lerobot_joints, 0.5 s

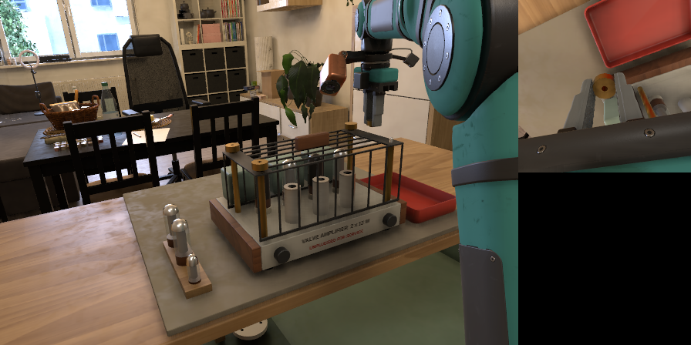R joints 53 20 71 0 90 -112, 544 -632 197, 0 0 -100, -86 50 0, 24. Camera 146 177 399, 65 -67 -35, -73 -68 -6
{"j1.pos": 52.6, "j2.pos": 19.8, "j3.pos": 70.6, "j4.pos": 0.0, "j5.pos": 89.5, "j6.pos": -112.5, "grip.pos": 22}

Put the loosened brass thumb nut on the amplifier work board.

{"j1.pos": 52.7, "j2.pos": 29.8, "j3.pos": 65.3, "j4.pos": 0.2, "j5.pos": 84.7, "j6.pos": -91.0, "grip.pos": 11}
